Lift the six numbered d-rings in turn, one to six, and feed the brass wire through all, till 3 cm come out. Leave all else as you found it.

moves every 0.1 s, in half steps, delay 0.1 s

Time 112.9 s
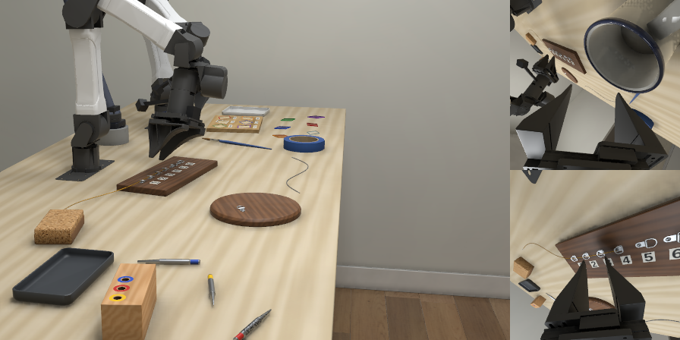C514 R442589630490592463554537576033 L451577725517561423560556557075

R477502449503606464500
R479504448501606461500
R481506447499608461497
R479506444499608461500
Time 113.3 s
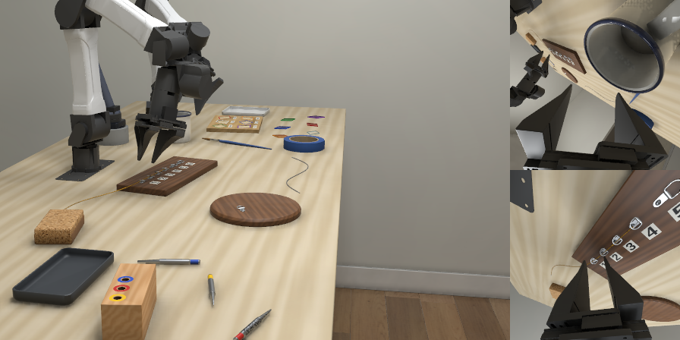C514 R437588620485594469587527540030 L451577725517561423560556557075

R480508441499608461500
R478510440499608461500
R476514441500608463500
R476520441501608465500
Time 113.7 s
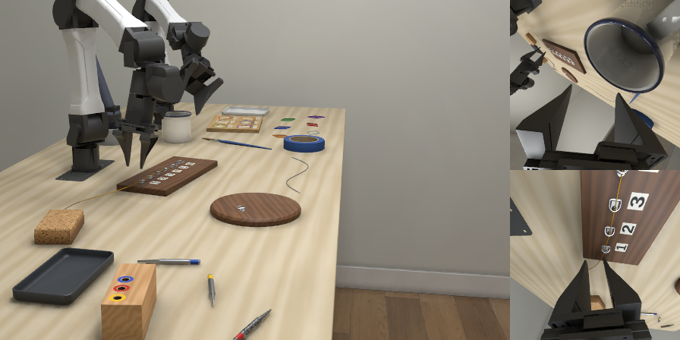C514 R431589610484596476599514491027 L451577725517561423560556557075

R475526439502608467497
R474528437500606468500
R471532439501600471500
R470534447503588475500
